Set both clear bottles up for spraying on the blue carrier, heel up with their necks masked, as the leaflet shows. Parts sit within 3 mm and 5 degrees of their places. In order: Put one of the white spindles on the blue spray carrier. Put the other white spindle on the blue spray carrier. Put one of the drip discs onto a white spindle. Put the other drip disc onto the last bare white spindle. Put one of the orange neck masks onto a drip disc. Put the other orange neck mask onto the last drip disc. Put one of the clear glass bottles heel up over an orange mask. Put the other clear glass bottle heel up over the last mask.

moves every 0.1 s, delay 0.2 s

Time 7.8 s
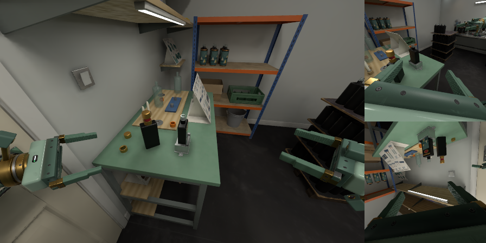C536 R573562309437516576425510435110e619587204 L439569309582521553548525416110e380595220 E496536

hold
R499488501502499506500
R499470503504498516500
R499455505503497527500
R500446507500495535500
R503444509497493538500
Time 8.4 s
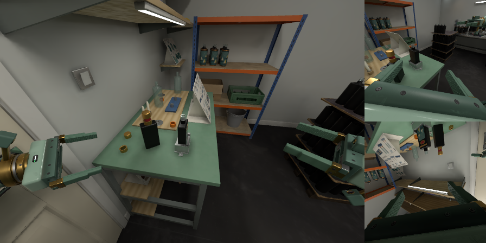C536 R573553310434503575425500434110e619589207 L439569309582521553548525416110e380595220 E496536

R506445510495491539500
R510446512494490540500
R514450515492489539491
R518455517491488539500
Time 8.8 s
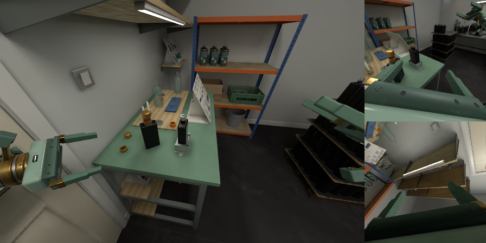C536 R574530315434469569445458428110e618594221 L439569309582521553548525416110e380595220 E496536

R521460519489488538491
R523465519488488537500
R526470519486488537492 L500499499
R528477520485488537500
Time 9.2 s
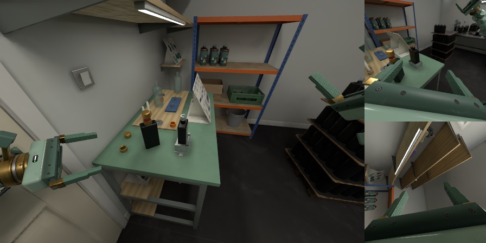C536 R582511323447445565491428432092e621592234 L439569309582521553548525416110e380595220 E496536

R528483520484488537491
R527489519484488536500
R527494518483488536491
R525499516482487536500
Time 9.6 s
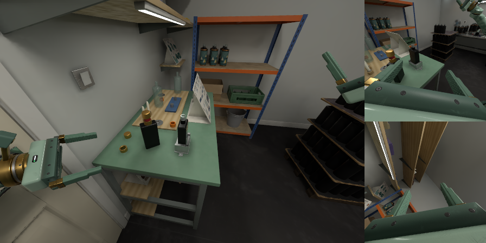C536 R594502331468437571543424452075e627583237 L439569309582521553548525416110e380595220 E496536

R523504515482487535491
R520510513481488534500
R517514511480488534491
R514518508480488534500
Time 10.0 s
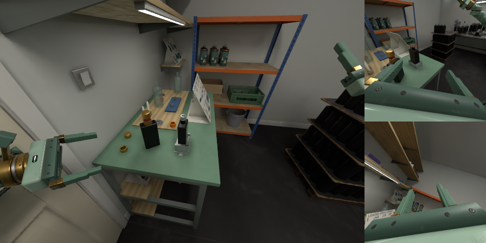C536 R604503338485444582584450481057e632572235 L439569309582521553548525416110e380595220 E496536

R512522505479489533492
R508526503478489532500
R505529501478490531500
R503531499477491531500
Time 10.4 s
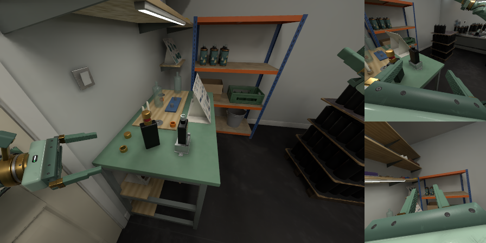C536 R610511341493466594600496506040e635564229 L439569309582521553548525416110e380595220 E496536

R501534496475491532500
R499535492475492531500
R497535488475493530500
R495535484473493531500
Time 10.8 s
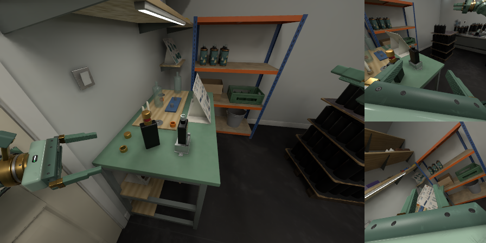C536 R611526340489496599588546511040e636560223 L439569309582521553548525416110e380595220 E496536

R494534480473493530500e499496487
R491531476473493529500
R488528472472493530500
R485521470472492528500e499504495
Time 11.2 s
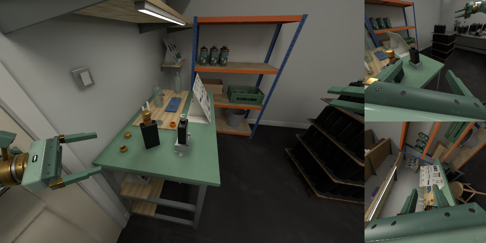C536 R609541332475526593558581493040e635559217 L439569309582521553548525416110e380595220 E496536

R484514469474491526500
R484507472478491522500
R487502478483492517500e500501503
R492499487490494510500e500505507
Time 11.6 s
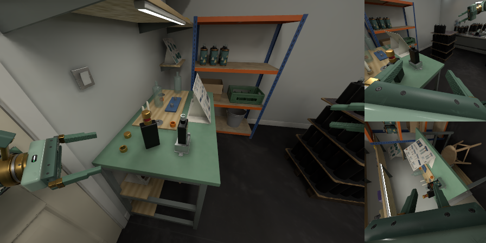C536 R603548319450544575524590464040e635559214 L439569309582521553548525416110e380595220 E496536

R497499495e500503504
R499500499499499501500e500500501
hold
hold
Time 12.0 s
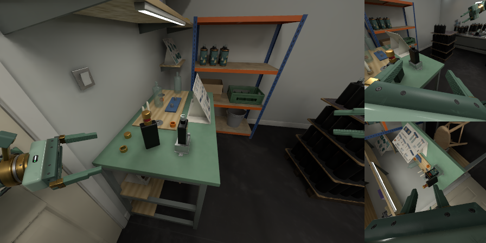C536 R600549314440545566516587454040e634561215 L439569309582521553548525416110e380595220 E496536

B500499501
B500496505
B500492510
B500488515
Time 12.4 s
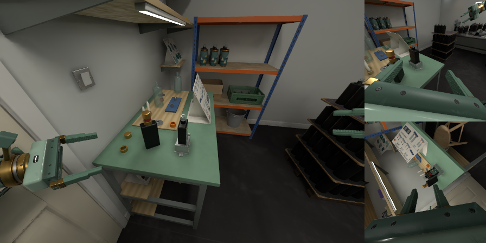C536 R600549314440545566515587454040e634561215 L439569309582521553548525416110e380595220 E496536

B500484519
B500480524
B500477529
B500473534
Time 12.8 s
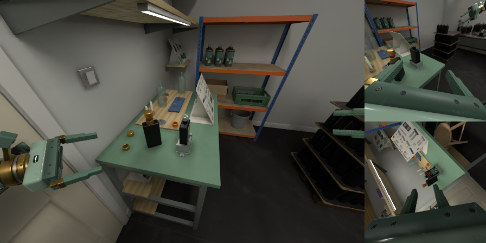C536 R600549314440545566516587454040e634561214 L439569309582521553548525416110e380595221 E496536

B500469537
B501465542
B501462546
B501460549
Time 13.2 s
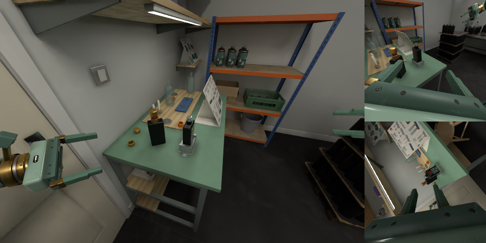C536 R600549314440545566516587454040e633561213 L439569309582521553548525416110e379595222 E496536

B501456553
B502454556
B502451560
B502450561
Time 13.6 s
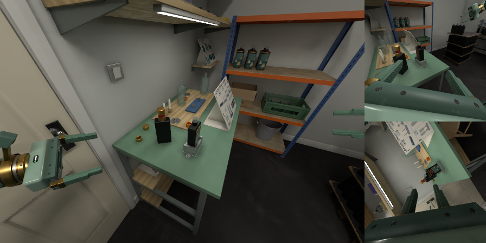C536 R600549314440545566516587454040e632561213 L439569309582521553548525416110e378595222 E496536

B502449563
B502447565
B502444568
B502443569
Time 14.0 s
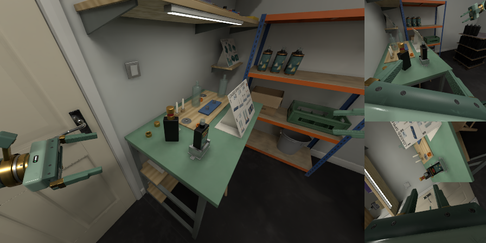C536 R600549315440545566516587454040e632561212 L439569309582521553548525416110e378595223 E496536

B503443570
B503443570
B503442570
B502442571
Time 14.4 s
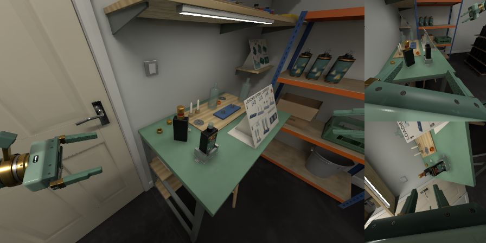C536 R600549315440545566515587454040e631561212 L439569309582521553548525416110e377595223 E496536

B502443569
B503443569
B503445568
B502446567
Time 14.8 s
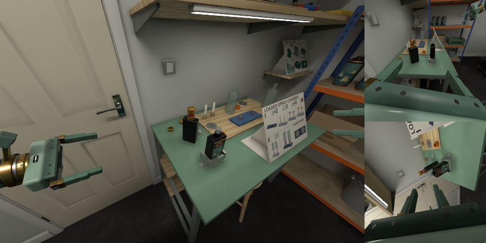C536 R600549315440545566516587454040e632561212 L439569309582521553548525416110e378595223 E496536

B502447565
B502449562
B502451559
B502453557
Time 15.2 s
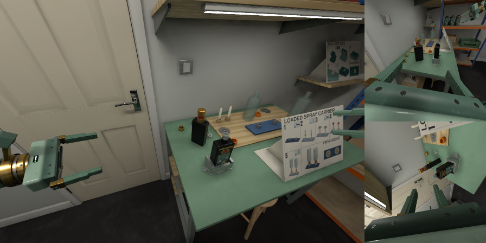C536 R600549315440545566515587454040e632561213 L439569309582521553548525416110e378595223 E496536

B501456554
B501459551
B501461548
B501465543
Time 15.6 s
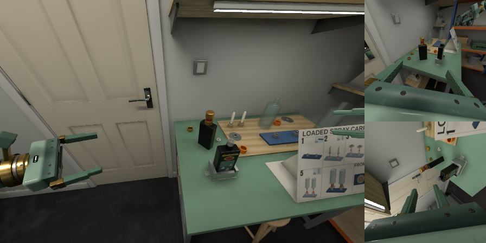C536 R600549314440545566515587454040e632561213 L439569309582521553548525416110e378595222 E496536

B500467540
B500471535
B500475530
B500478527
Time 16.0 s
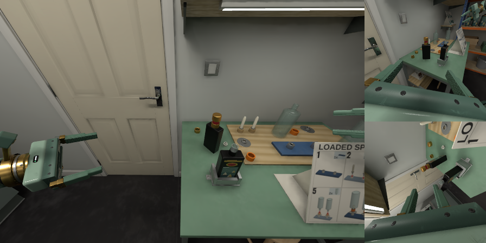C536 R600549314440545566515587454040e633561214 L439569309582521553548525416110e379595221 E496536

B500482522
B500486517
B500490512
B500494507
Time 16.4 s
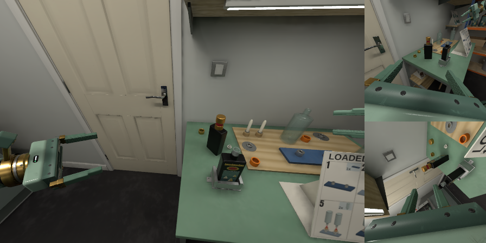C536 R600549314440545566515587454040e634561215 L439569309582521553548525416110e379595220 E496536

hold
hold
hold
E489497
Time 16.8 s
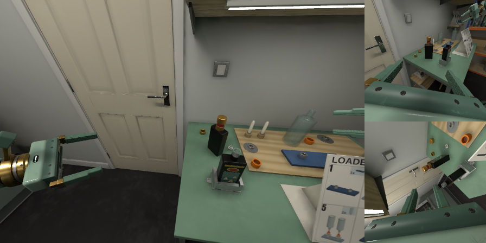C536 R600549314440545566515587454040e634561215 L439569309582521553548525416110e380595220 E496536

E464490
E430480
E399471
E377465
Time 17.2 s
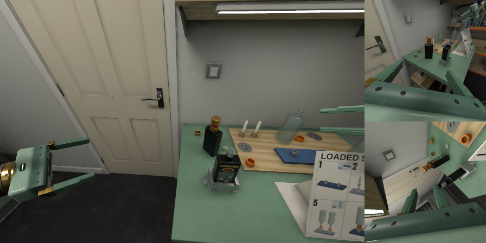C535 R593550322435545561519587455040e635561226 L433570304578521559554525420110e381596210 E491535

E369463
E377465
E399471
E433481
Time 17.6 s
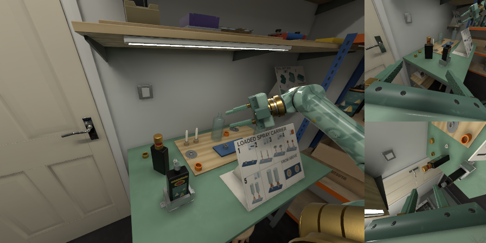C526 R534553355413545521539587471040e618565293 L404573260538521590587525457110e405599153 E462526

hold
hold
hold
hold
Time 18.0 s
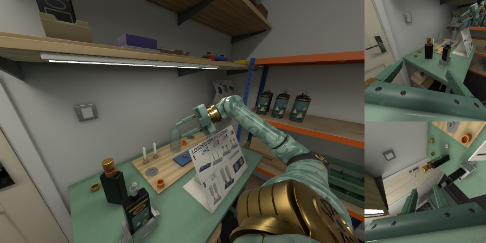C522 R495555359411545495546587483040e594567324 L398575231511521597595525484110e430601129 E445521

hold
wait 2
B500496505
B501487516
B502476530
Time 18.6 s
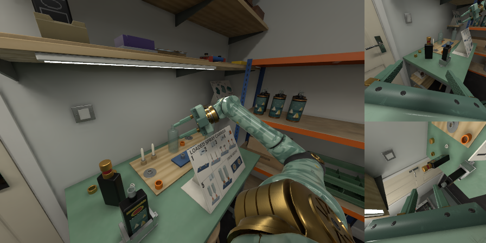C522 R494555359411545494546587483040e593567324 L398575230510521597596525485110e431601129 E445521

B503466541
B503459550
B504454557
B505452559
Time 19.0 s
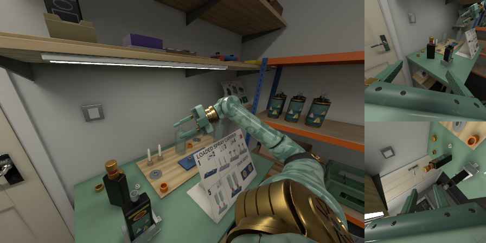C522 R494555359411545494546587483040e594567321 L398575230510521597596525485110e428601128 E445521

B504454556
B503459551
B503466542
B502476528
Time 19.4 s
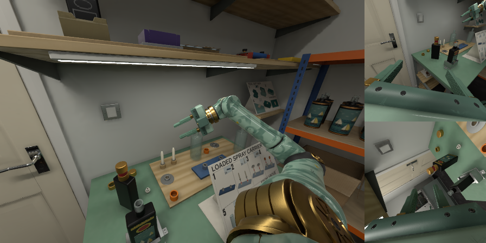C522 R494555359411545494546587483040e594567321 L398575230510521597596525485110e428601128 E445521

B500488514
hold
hold
hold
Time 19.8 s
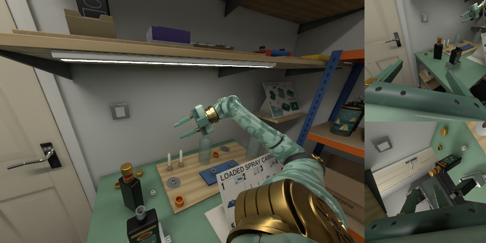C522 R494555359411545494546587483040e593567324 L398575230510521597596525485110e431601128 E445521

hold
hold
hold
hold
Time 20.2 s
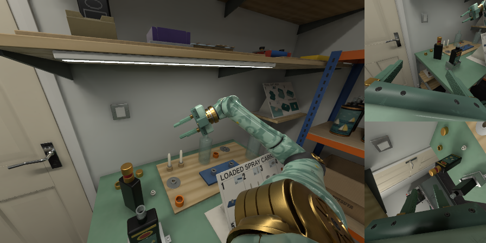C522 R494555359411545494546587483040e593567324 L398575230510521597596525485110e431601128 E445521

hold
hold
E489504
E466512
E444520
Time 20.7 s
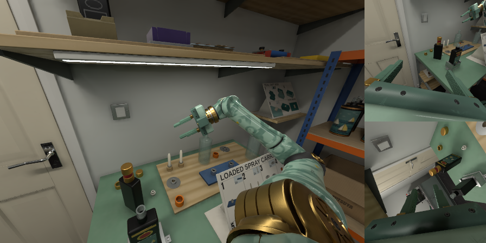C522 R494555359411545494546587483040e593567324 L398575230510521597596525485110e431601128 E445521

E438522
E454516
hold
hold
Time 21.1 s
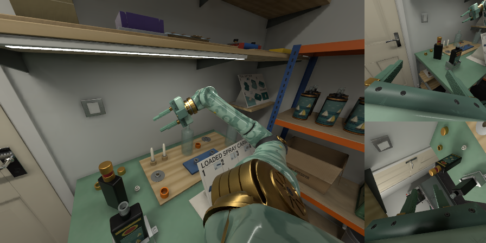C525 R470553356414545478548587492040e574565340 L399574212492521597597525502110e450600118 E434525

hold
hold
hold
hold
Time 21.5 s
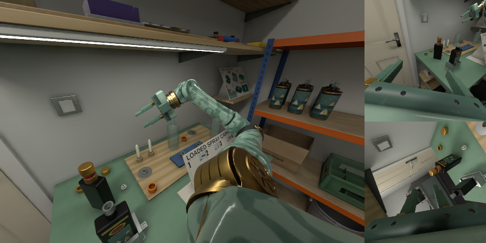C527 R459553353416545470549587496040e563564346 L400573203484521596596525511110e460599114 E429527

R489506509498500500500
R477514518496499500500
R465520520498497500500
R457523518502496501500
R454524516506496500500
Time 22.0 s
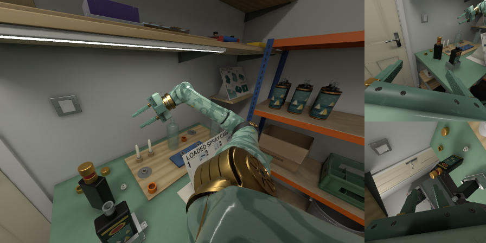C527 R452557358416544468549587494040e560563349 L400573203484521596596525511110e460599114 E429527

R454525516508497498500
R456528519510498494500
R460532524512500490500
R468537530515503483500
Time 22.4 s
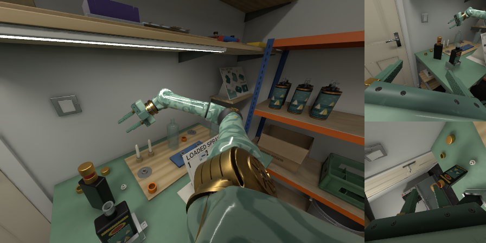C527 R433568365420549466551586505040e546553357 L400573203484521596596525511110e460599114 E429527

R480542535517507476500e453472504
R499544537517511470500e460478500
R517545538518515467500e468482498
R532539537519518468500
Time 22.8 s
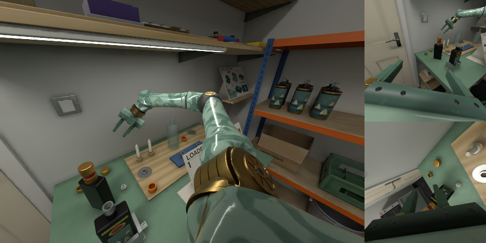C527 R422584379437576483574565518040e526538361 L400573203484521596596525511110e460599114 E429527

R541533535519520470500
R545525533518520474500
R543520530517519478500
R534517523512514483500
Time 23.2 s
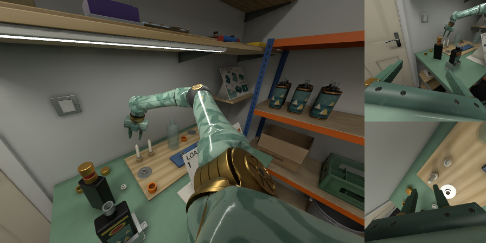C527 R436600394477596517597522507040e516531360 L400573203484521596596525511110e460599114 E429527

R523514513507509489500
R512508506503505494500
R505502502
hold
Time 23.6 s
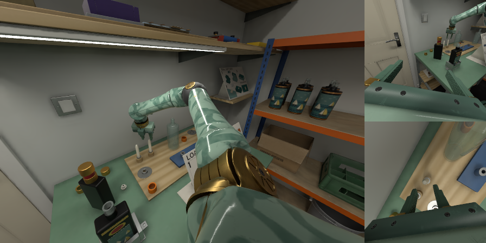C527 R449607402502594534600501490040e511529359 L400573203484521596596525511110e460599114 E429527

hold
R499510503
R498520507500500499500
R499525509
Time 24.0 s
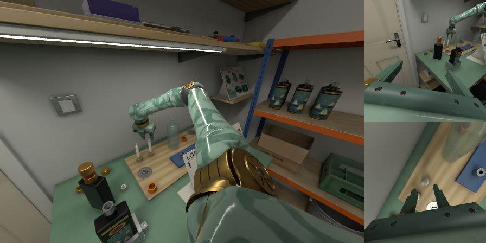C527 R449607403503594534599500490040e510529359 L400573203484521596596525511110e460599114 E429527

R499525509501500499500
R501523507
R500520506
R501516505
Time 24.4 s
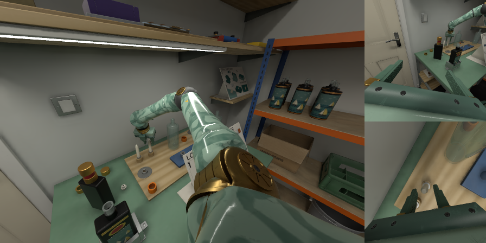C527 R449618407505594534599498490040e504533358 L400573203484521596596525511110e460599114 E429527

R501511503
R500505501
hold
R500499500
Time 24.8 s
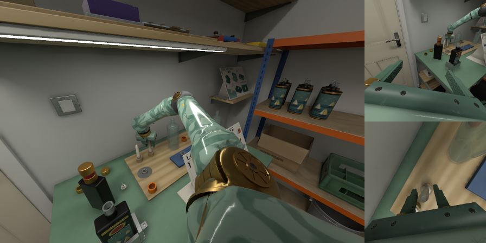C527 R449624408505594535599498490040e501537358 L400573203484521596596525511110e460599114 E429527

R501499500500500500469
hold
hold
hold
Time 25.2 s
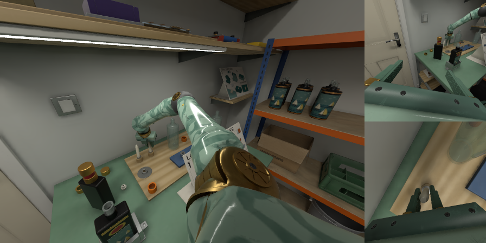C527 R449624408505594535599499490017e501537358 L400573203484521596596525511110e460599114 E429527

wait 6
R500487500
R501474499500501500500
R505467498500504499500
R511466496500508497500
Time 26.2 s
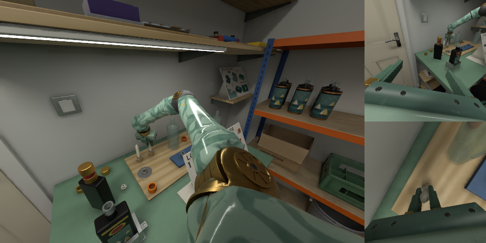C527 R449621408505594535599499490017e502536358 L400573203484521596596525511110e460599114 E429527

R522464491499516492500
R534463486499523488500
R540462483499524487500
R543464484500523488500
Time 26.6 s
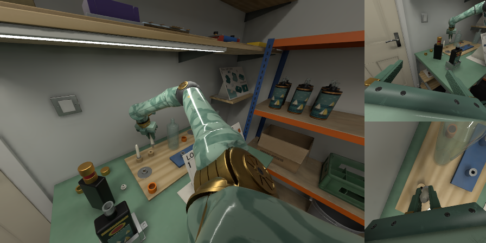C527 R456606406517593532596492472017e506528358 L400573203484521596596525511110e460599114 E429527

R547467487500522488500
R550471491500522489500e516483495
R552478497501519491500e522488497
R553484502501515493500e528494499
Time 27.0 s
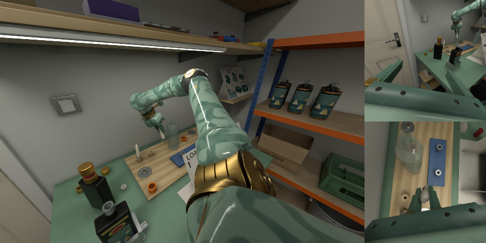C527 R475591400541588523579478443017e511518355 L400573203484521596596525511110e460599114 E429527

R551491508501510496500
R548497512502505499500
R541501513502501501500
R534504513501498503500
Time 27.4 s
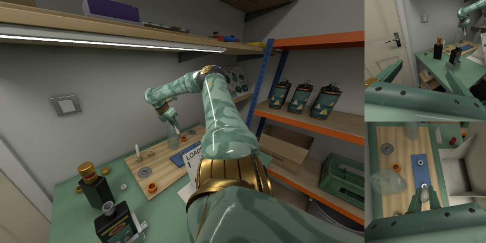C527 R496585401550585516565475428017e524515355 L400573203484521596596525511110e460599114 E429527

R529506515501496504500
R526508516502494505500
R526510517502492506500
R526512518501491507500
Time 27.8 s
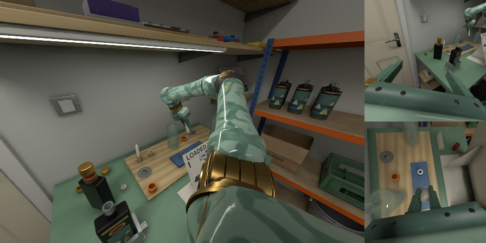C527 R511587407545587519569480430017e539519354 L400573203484521596596525511110e460599114 E429527

R525516520501489509500
R524520522502488510500
R522525521502488510500
R518529518501490509500
